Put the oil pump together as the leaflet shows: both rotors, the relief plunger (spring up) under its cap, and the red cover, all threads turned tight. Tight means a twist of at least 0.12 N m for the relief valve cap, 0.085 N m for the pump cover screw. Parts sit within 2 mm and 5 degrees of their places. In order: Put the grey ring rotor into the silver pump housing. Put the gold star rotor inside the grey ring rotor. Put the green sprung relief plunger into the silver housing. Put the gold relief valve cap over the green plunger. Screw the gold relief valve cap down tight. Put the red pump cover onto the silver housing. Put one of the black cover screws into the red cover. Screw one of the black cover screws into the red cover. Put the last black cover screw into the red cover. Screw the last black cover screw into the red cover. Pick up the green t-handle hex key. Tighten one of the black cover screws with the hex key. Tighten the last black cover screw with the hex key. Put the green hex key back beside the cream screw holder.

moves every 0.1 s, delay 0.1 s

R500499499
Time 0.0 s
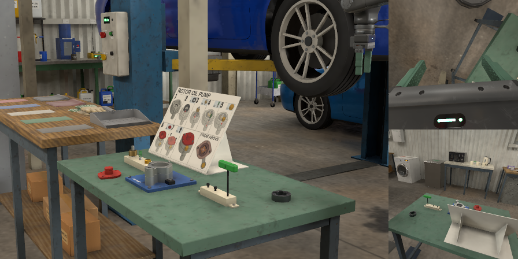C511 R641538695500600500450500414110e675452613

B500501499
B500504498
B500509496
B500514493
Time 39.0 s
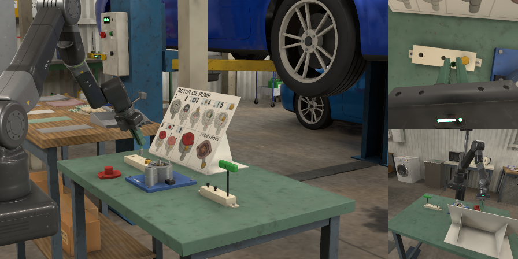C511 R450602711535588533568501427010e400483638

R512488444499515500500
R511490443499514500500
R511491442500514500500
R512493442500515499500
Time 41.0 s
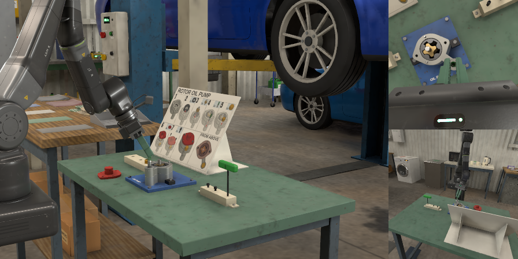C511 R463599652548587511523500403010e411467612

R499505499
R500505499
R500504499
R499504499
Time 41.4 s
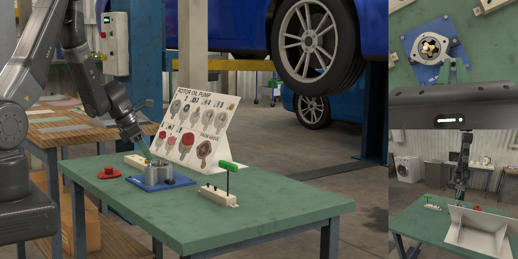C511 R463601652548587511523500403010e412468613

R499505499
R500505499
R500505499
R499505499
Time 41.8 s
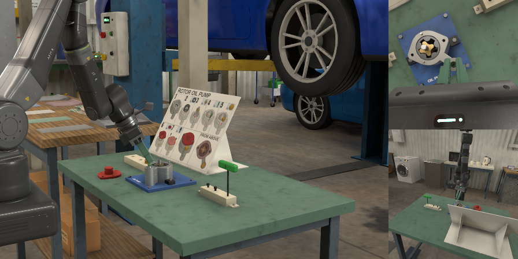C511 R463604652548587511523500403010e414470614

R499505499
R500505499
R500505499
R499504499
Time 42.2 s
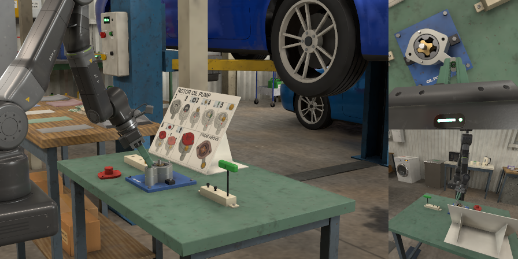C511 R463606652548587511523500403010e416471616

hold
hold
R500499500500500500511
hold
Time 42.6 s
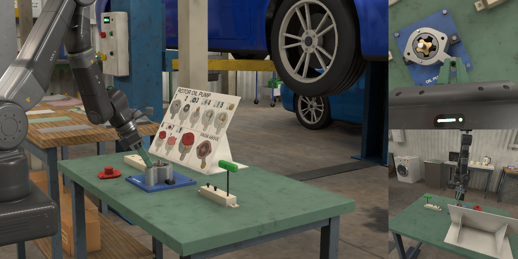C511 R463607652547587511523500403010e417472616

hold
hold
hold
hold
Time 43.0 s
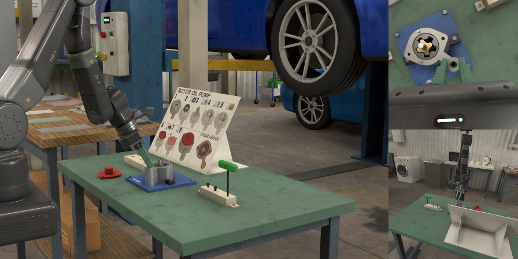C511 R463607652548587511523500403021e417472616

hold
hold
R499492500
R499486502500499501525
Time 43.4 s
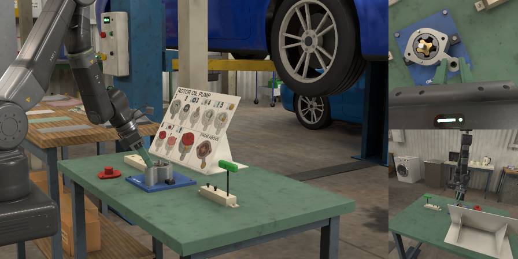C511 R463607652547587511522500403021e417472616

R499486511499498502500
R498491521497498504500
R496496528496497506500
R494499532496495507500
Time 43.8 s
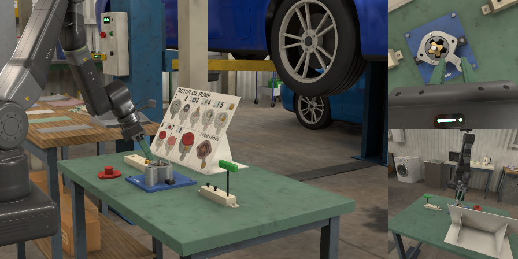C511 R463602659543590510525499403040e410470617

R494501537495494509500
R493503543494493511500
R491505548495492512500
R491506549495492513500
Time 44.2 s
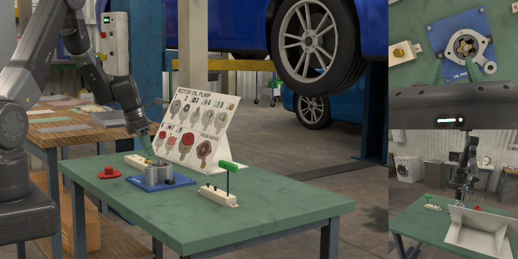C511 R460603676529595507535496406046e406475626

R491507549495491513500
R492508549496491513500
R493510546497492512500
R494511541497493511500
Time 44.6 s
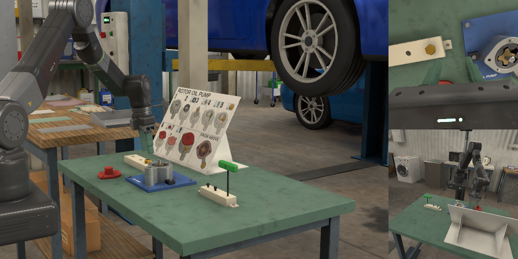C511 R457607698510599502547497412046e409487638

R496511529498495507500
R498510516500498504500
R499505506
hold
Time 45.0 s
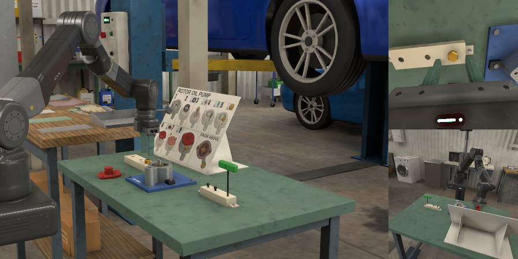C511 R455611710500600500552500415046e411499647

hold
hold
R500507498500499500500
R500514498500498500500
R500516499
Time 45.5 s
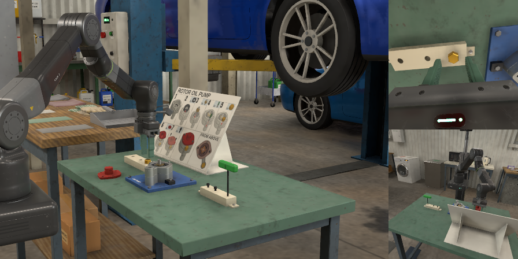C511 R455614710500600500553500415046e412500648

R500513499
R500508498
R500502499
R500499499
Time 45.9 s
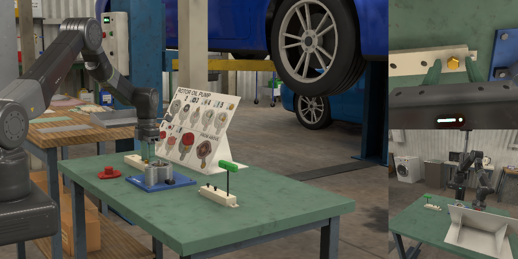C511 R455619710500600500554500416046e413504649

R500499499500500500460
R500499499500500500460
R500499499500500500460
hold
R499499499501500500460
R499499499501500500477
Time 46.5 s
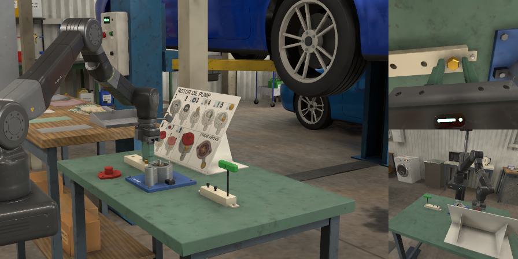C511 R455619710500600500554500416023e413504650

R499499498500500500500
hold
R500499499
hold
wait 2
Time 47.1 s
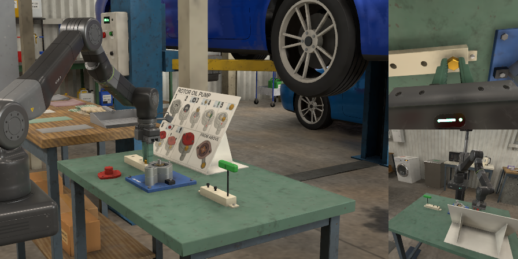C511 R455619710500600500554500416021e413504649

hold
R500490497
R500481493
R502474478
R504474463
R505475453500499500500
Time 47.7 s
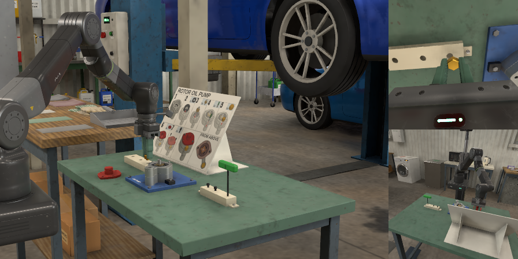C511 R456611704500600501554500416021e412494642

R506479449
R506483447
R506486446500499500500
R506488446
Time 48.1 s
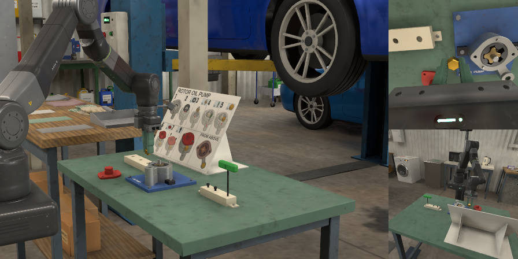C511 R459603682500600501555501416021e413480629

R506491446499499500500
R505496447499499500500
R505501452
R504506466
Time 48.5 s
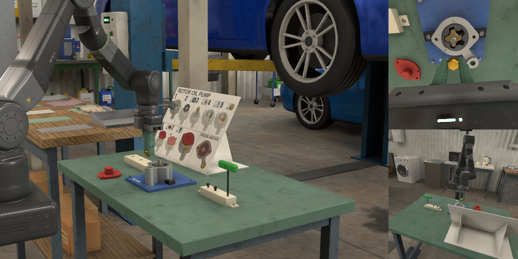C511 R461600659500600501556501417021e415472618

R502509480
R500507491
hold
hold
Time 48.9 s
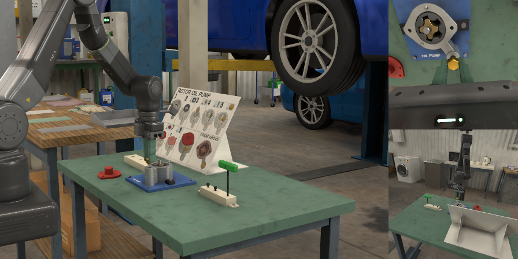C511 R462604652500600500556500417021e416472617

hold
R500500500
R500503500
R500505499
R500505499
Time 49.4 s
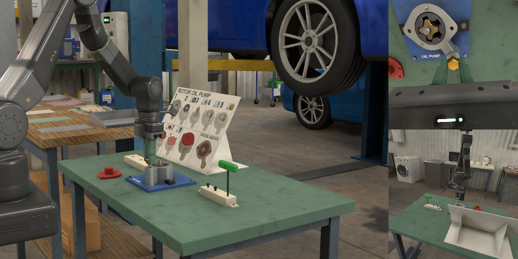C511 R462605652500600500556500417021e417473617

R499504499
R499504499
hold
hold
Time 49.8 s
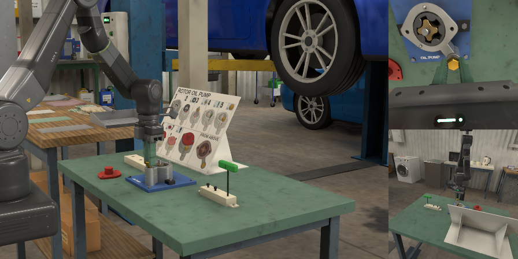C511 R462606652500600500556500417021e417474618

R500501499500522500500
R500502499500545500500
R500501499500554500500
R500501499500555500500
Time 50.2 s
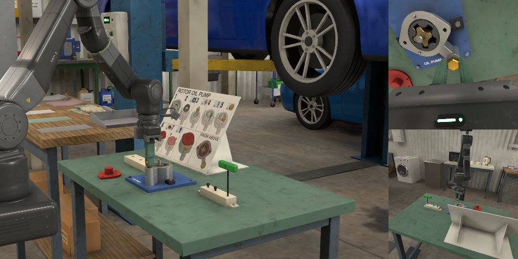C511 R462606652500600500527500404021e417474618

R500501499500555500500
R500501500500555500500
R500501500500555500500
R500501500500554500500
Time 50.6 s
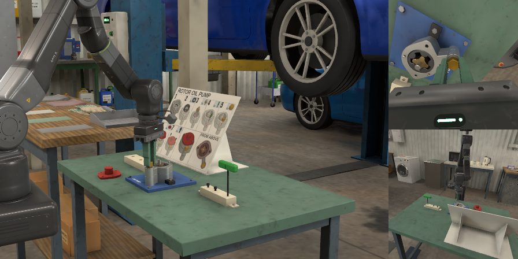C511 R462606652500600500440500420021e417474618

R500501500500554500500
R500501500500555500500
R501501501500555500500
R501501501500555500500
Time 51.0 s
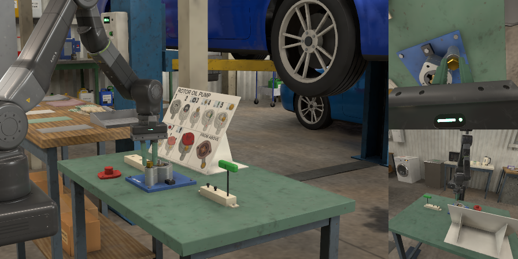C511 R462606651500600500401500488021e417474618

R501501501500555500500
R501501501500555500500
R501501501500555499500
R502501501500555499500
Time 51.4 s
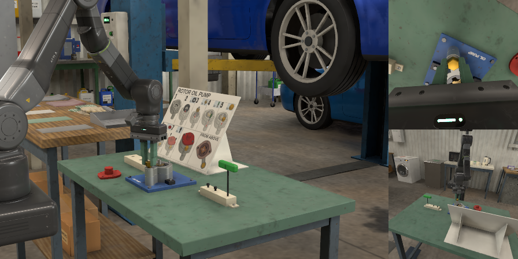C511 R462606652500600500423500564021e417474618

R502501500500555500500
R502501500500555500500
R502501500500555499500
R502501500500555499500
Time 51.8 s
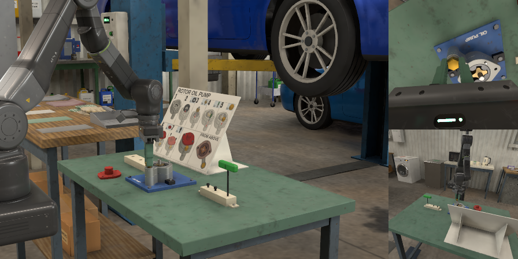C511 R462606652499600500494500600021e417474618

R502501500500555500500
R502501499500555499500
R502501499500555499500
R502501499500555500500
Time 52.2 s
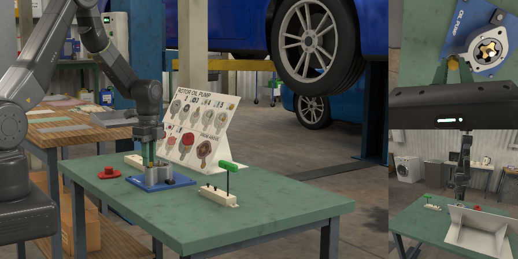C511 R462606652499600500569500573021e417474618

R502501499499554500500
R502501498499554500500
R501501498500555499500
R501501498500552499500
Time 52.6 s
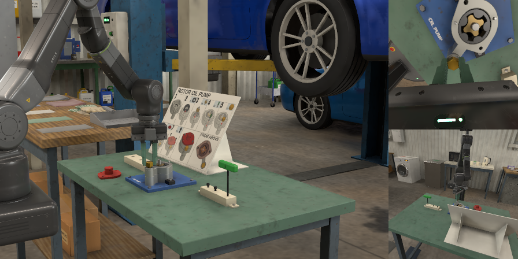C511 R462606652499600500599501511021e418474618

R501501498500532500500
R501501498500512500500
hold
hold
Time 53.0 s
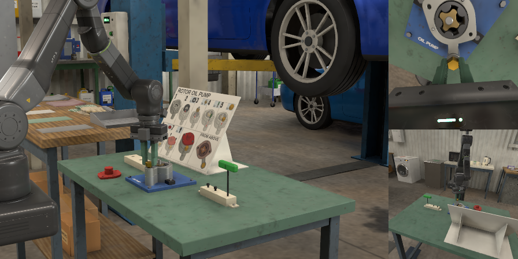C511 R462606652500600501593501462021e418474618

R500499499
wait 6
R499499499
R499499499500500500511
hold
hold
hold
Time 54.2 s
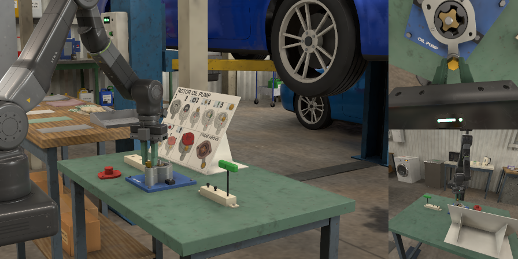C511 R462606652500600501593500462032e417474618

hold
R500500499500486500500
R501501499500464500500
R501501499500451500500
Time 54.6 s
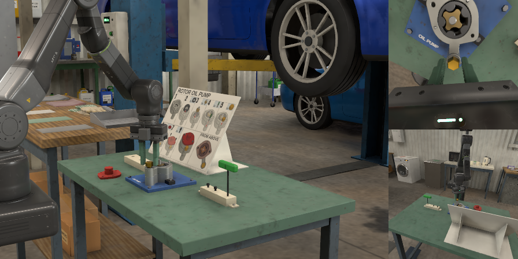C511 R462607652500600500597500477032e417474618

R500500499500447500500
R500499499500447500500
R500499499500447500500
R499499499500447500500
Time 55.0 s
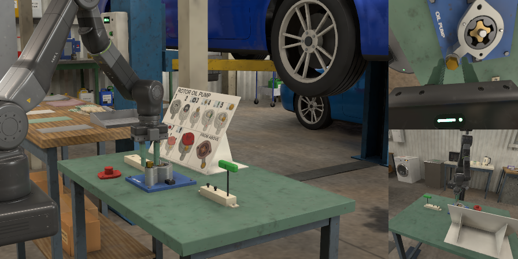C511 R463607652499600500585501553032e418474619

R499499499501446500500
R499499499501446500500
R500500499500447500500
R500500499500447500500
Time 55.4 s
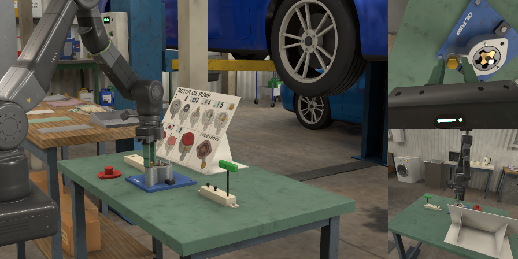C511 R462607652500600500511500599032e418474619

R500499499500447500500
R499499499500446500500
R499499499500446500500
R500499499500447500500
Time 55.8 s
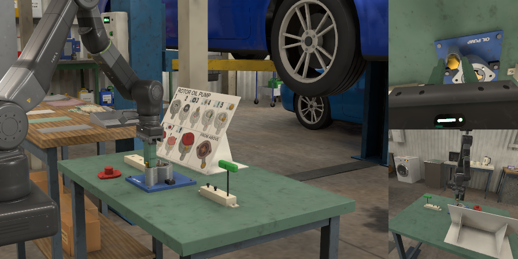C511 R462607652500600500444500583032e418474619

R500499499500447500500
R500500499500447500500
R499500499500446500500
R499499499500446500500
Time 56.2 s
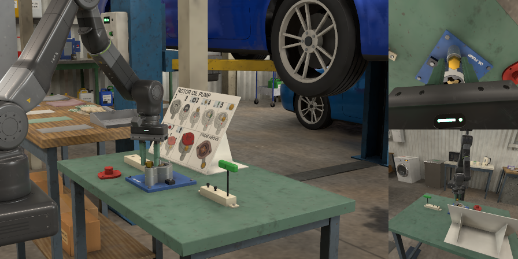C511 R462607652500600499400500507032e418474619

R500499499500447500500
R500499499500455500500
R500499499501467500500
R499499499501480500500
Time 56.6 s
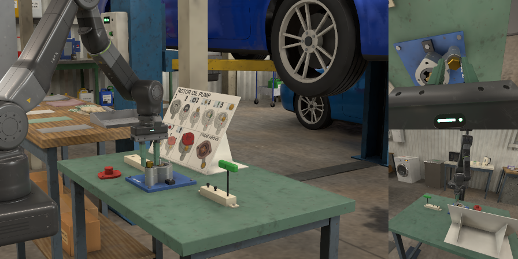C511 R463607652500600500417500444032e418474619

R499500499500492500500
hold
R500499499500500500468
hold
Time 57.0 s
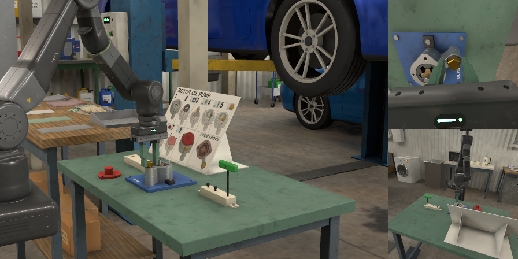C511 R462607652500600500421500438032e418474619

hold
hold
hold
hold
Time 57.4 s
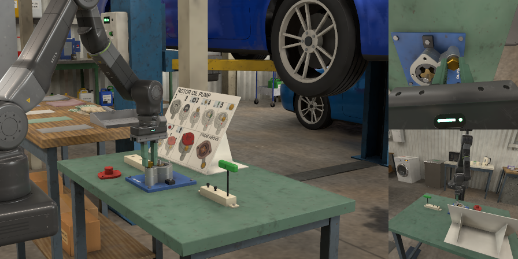C511 R462607652500600500421500438021e418474619

hold
R501499501500514499500
R501500501500534499500
R501500501500547500500
R501500501500551500500
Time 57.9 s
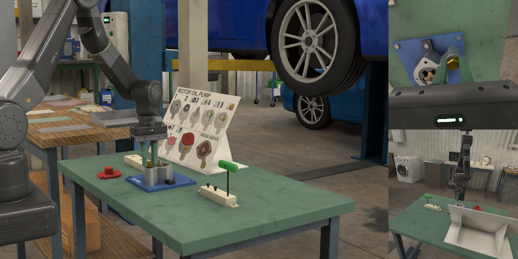C511 R462607652500600499406500467021e418474619

R501500501500552499500
R501500501500552499500
R501500501500551499500
R502500501500551499500
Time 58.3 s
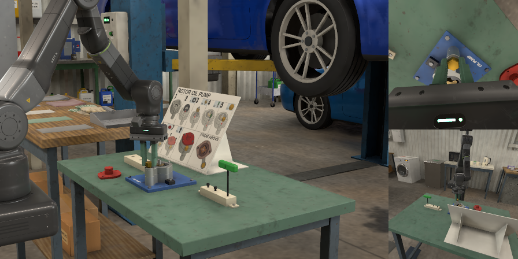C511 R462607652500600499409500541021e418474619

R502500501500552499500
R502500501500552499500
R502500500500552499500
R502500500500551499500
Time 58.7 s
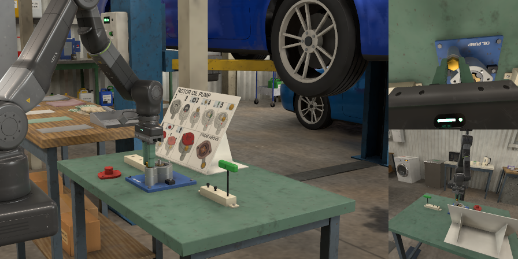C511 R462607652499600499463500593021e418474619

R502499500500551499500
R502500500500552499500
R502500500500552499500
R502500500500551499500
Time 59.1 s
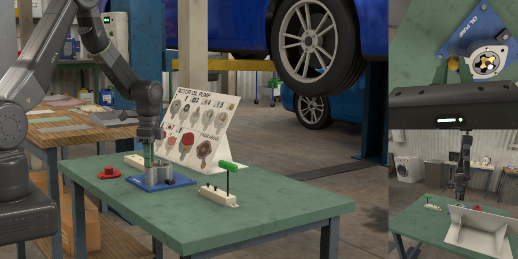C511 R462607652499600500528500596021e418474619

R502500500500551499500
R502500499499552500500
R502500499499552500500
R502499499499552499500
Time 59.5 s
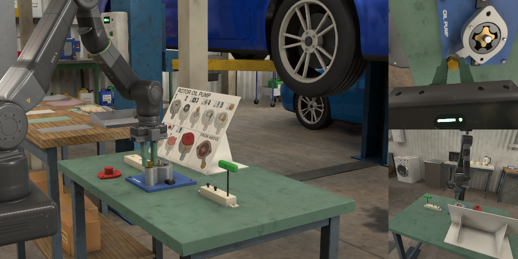C511 R462607652499600500587501550021e418474619

R501499499500551499500
R501499499500551499500
R501499499500538500500
R501499499500518500500
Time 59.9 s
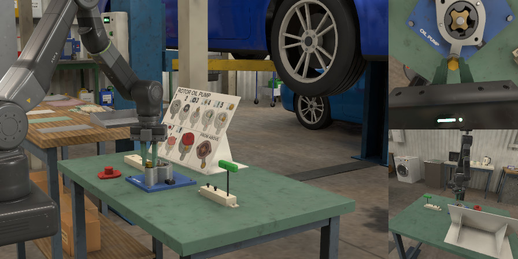C511 R462607652500600501597501476021e418474619

hold
hold
R501499499500500499511
hold
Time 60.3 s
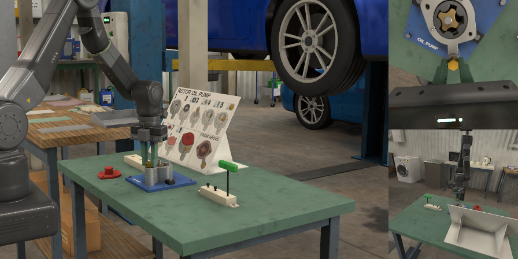C511 R462607652500600501592501461021e418474619

hold
hold
hold
hold
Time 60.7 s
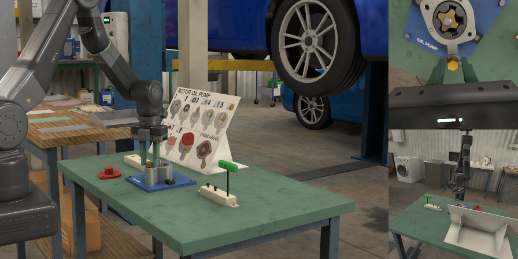C511 R463607652500600501592500461032e418474618

R499500499500495500500
R499500499500476500500
R499499499500457500500
R499499499500448500500
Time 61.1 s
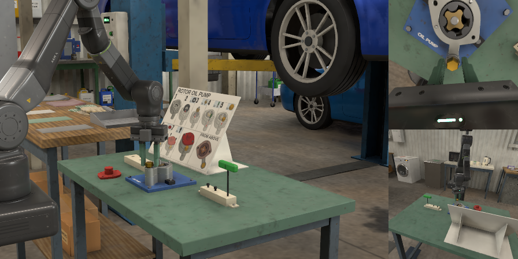C511 R462607652500600500600500494032e418474619

R500499499500447500500
R500499499500447500500
R500499499500446500500
R499499499500446500500
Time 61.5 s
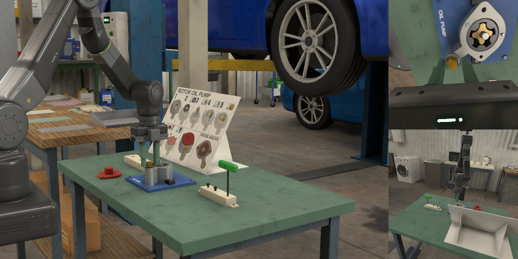C511 R462607652500600500574500568032e418474619

R499500499500447500500
R500500499500447500500
R500499499500446500500
R500499499500446500500
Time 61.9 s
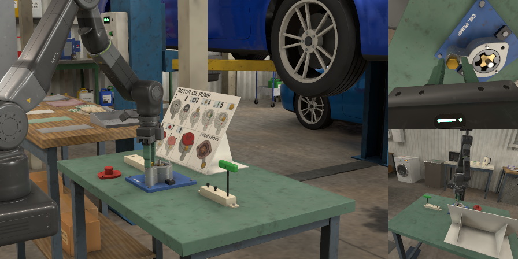C511 R462607652500600500512500599032e418474619

R499499499500447500500
R499499499500447500500
R500499499500447500500
R500500499500447500500
